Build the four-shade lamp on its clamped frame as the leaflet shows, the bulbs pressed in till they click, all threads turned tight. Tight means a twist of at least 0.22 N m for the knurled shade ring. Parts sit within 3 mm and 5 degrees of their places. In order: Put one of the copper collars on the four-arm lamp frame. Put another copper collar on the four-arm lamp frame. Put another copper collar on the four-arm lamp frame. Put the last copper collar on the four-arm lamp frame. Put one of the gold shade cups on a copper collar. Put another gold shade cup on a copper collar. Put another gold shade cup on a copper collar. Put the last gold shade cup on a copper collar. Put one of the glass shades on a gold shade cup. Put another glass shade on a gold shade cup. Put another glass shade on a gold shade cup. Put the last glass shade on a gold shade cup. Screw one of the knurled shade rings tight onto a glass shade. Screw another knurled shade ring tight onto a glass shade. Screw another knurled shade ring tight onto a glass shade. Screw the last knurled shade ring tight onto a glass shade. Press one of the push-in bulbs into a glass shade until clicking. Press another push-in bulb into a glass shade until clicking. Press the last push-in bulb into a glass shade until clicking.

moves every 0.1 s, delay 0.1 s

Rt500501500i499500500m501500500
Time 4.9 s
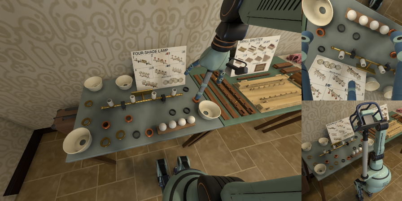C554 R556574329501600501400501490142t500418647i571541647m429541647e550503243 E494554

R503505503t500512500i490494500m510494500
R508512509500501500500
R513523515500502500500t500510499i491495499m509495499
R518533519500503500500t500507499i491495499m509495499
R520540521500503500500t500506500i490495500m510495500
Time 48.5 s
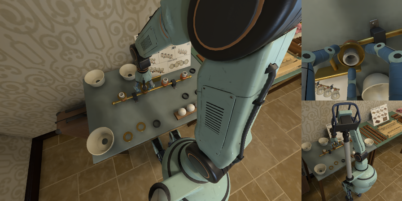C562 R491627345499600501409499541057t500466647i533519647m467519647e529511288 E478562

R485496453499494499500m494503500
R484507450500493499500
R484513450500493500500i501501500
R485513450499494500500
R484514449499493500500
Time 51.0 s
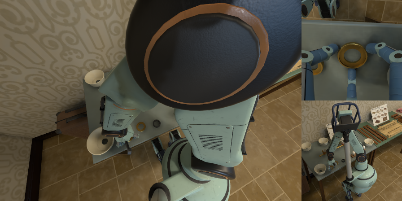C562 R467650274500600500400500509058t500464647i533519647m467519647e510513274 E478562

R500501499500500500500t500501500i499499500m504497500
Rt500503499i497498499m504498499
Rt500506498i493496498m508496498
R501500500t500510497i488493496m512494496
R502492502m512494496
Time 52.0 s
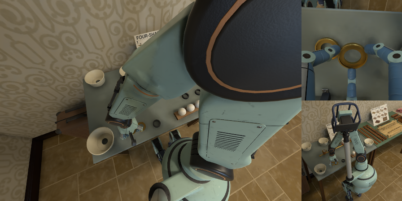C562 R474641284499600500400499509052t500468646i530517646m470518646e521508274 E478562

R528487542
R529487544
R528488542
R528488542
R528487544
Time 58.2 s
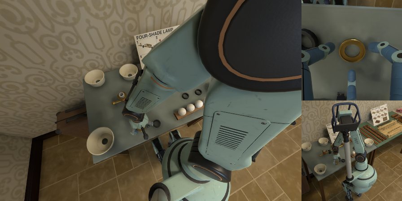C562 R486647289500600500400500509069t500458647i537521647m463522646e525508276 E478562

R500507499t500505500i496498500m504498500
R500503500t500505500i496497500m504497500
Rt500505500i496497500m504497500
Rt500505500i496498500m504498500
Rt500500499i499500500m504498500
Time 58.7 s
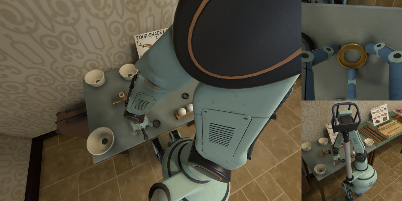C562 R485650289500600500400500509056t500465647i532518647m468518646e521509278 E478562

Rt500502499i497498499m502499499
R500501500t500506498i493495498m506496498
R501499500t500510498i488493496m510494497
R502492502m511494497
R505484506
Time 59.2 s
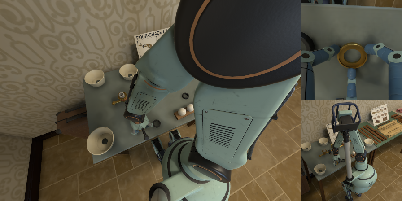C562 R486650289500600500400500509053t500467646i530518646m470517646e522509278 E478562

R514480517i489492497
R523480528
R529483534
R532485537
R533486539
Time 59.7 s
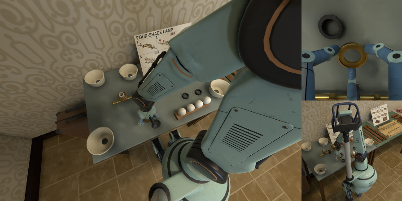C562 R497640302500600500400500509052t500467647i530517646m470517646e534505274 E478562

R532487539
R533487539
R534487539
R533486540
R533486540500500500500
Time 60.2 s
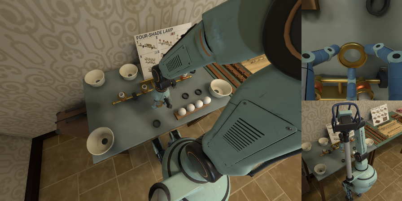C562 R515632323499600500400499509052t500467647i530517647m470517646e541504272 E478562

R532488538
R533488539501500499500
R534488540
R533488540
R533490540
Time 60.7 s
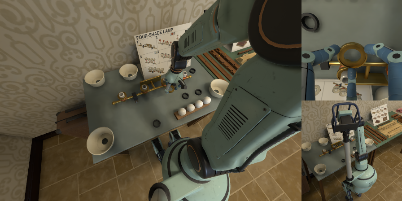C562 R534625343499600500400499509052t500467647i530517647m470517646e542505278 E478562

R534492540
R533493540
R533494540
R533496538
R532499537
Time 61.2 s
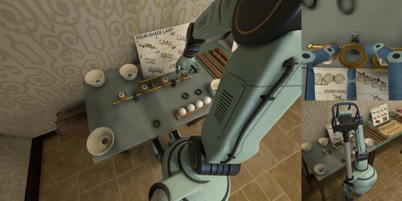C562 R553620365500600499400500509052t500467647i530517647m470517646e545510291 E478562

R523507528
R515512518
R507509508
R502503502
hold
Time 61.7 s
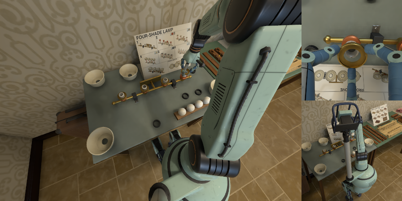C562 R562624376500600500400500509052t500467647i530517647m470517646e549517303 E478562

hold
R501503500
R501507500
R501511500
R500514500
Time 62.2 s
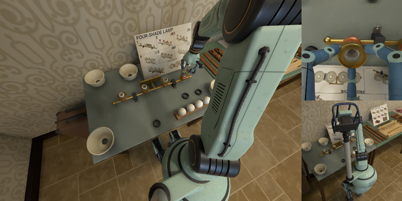C562 R563626376500600500400500509052t500467647i530517647m470517646e549517303 E478562

R500515500
R500514500
R500509500
hold
hold
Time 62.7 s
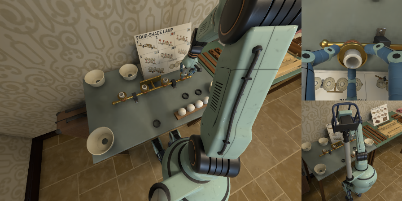C562 R563632376500600500400500509052t500467647i530517647m470517646e550519307 E478562

R500500500t500507498i492494497m507495498
R499497499t500502499i497498499m502498499
R493488497t500499500i501501500m499501500
R485479495500501500500t500497500i503502500m497502500
R470476490500502500500t500496500i505503500m496503500
R457478486500502500500t500486499i514508500m486508500
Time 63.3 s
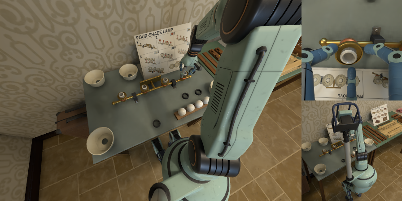C562 R560627375500600500400500510056t500463647i531518646m469518646e548517303 E478562

R452480486500503500500t500474500i522513500m477513501
R450480488499503501500t500466500i530517500m470518500
R450481491499503501500t500471501i525514501m475515501
R450481494500503500500t500483500i518510499m482510499
R449480497500503500500t500492499i508505499
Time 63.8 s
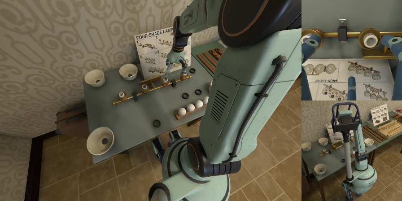C562 R534616368500600500401500515129t500427648i563536648m437536648e541511293 E478562

R449480500499503501500t500495499m497502499
R449481504499503501500t500497499
R450481507500503501500t500499500
R450482510500503501500t500501500
R451482512500503501500
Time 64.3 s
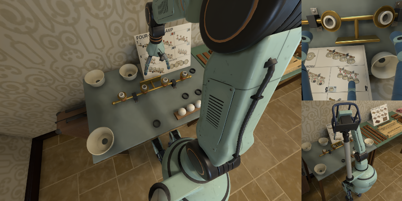C562 R506605370501600500402501521142t500417646i571541647m429541646e533513293 E478562

R451487516500503501500
R453495518500503501500
R459514519500502500500
R464532519500502500500
R468540518501502501500
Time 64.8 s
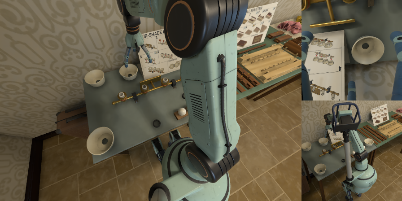C562 R480602379501600500404501527142t500418647i571541647m429541646e521523305 E478562

R470542518501502501500
R472542519501502501500
R474541518501502501500
R482536514
R490528509
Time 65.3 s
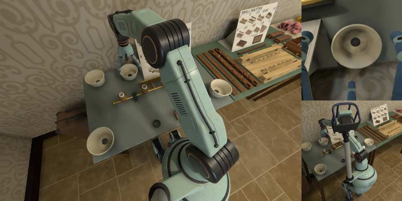C562 R463624389501600500405501531142t500418647i571541647m429541646e509543317 E478562

R496516504
hold
hold
hold
hold
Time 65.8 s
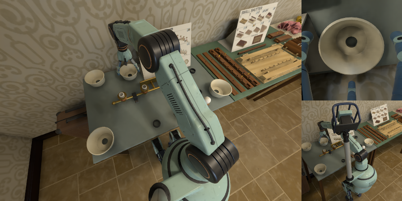C562 R461631391500600500405500531142t500418647i571541647m429541646e506549320 E478562

R500508501t500505500i496498500m505497500
R500516501499501500500
R500516501t500505500i496498500m504497500
R500511501t500504500i496498500m504497500
Ri496498500m504497500
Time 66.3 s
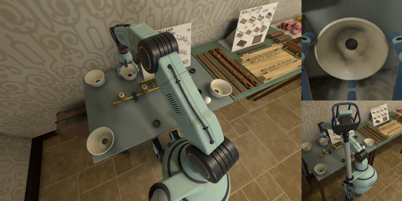C562 R461636391500600500405500532137t500423647i566539647m434538647e506551321 E478562

R500501500t500498500i501500500m504498500
Rt500504502i493496502m507497502
Rt500519504i475485504m523487503
Rt500532502i458476500m540477499
Rt500536501i454473498m545474496
R500499499
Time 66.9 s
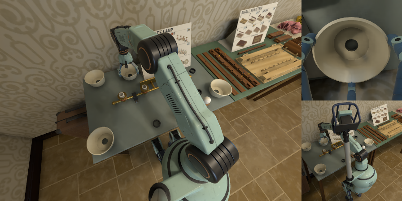C562 R461638392500600500405500532127t500427647i563537647m440535647e506552321 E478562

R502491498i455473498
R503481495
R507468491i455472498
R511460485
R516459478
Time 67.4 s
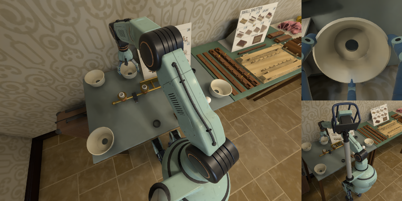C562 R463628388500600500405500532127t500427647i563537647m440535647e508546318 E478562

R521466471
R526476465
R529484461
R530487459
R530488458
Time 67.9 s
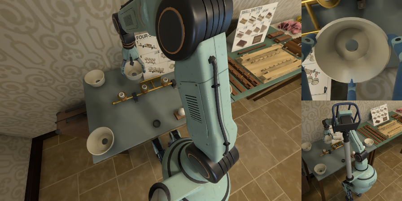C562 R476614370500600500405499531127t500427647i563537647m440535647e519523303 E478562

R530491459
R529493461
R524497468
R517500478
R508501488
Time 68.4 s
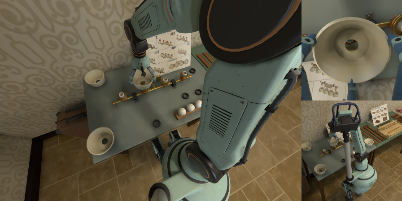C562 R490611350500600500405499531127t500427647i563537647m441534647e531509286 E478562

hold
R500500500
hold
hold
hold
R500502500
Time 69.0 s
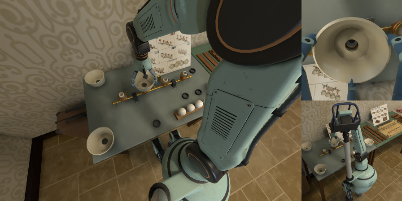C562 R491611348500600500405500531127t500427647i563537647m441534647e533508283 E478562

R500506499
R501509499
R501511500
R500511500
R500510500
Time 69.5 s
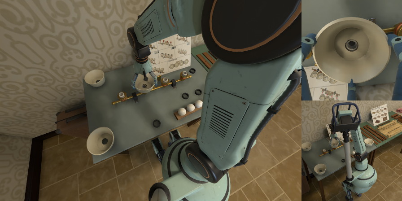C562 R491616348500600500405500531127t500427647i563537647m441534647e532509285 E478562

R500506500
hold
hold
R500501500t500518503i477485503m522487502
Rt500499500i500500501m500500501
Rt500498500i502501500m498501500
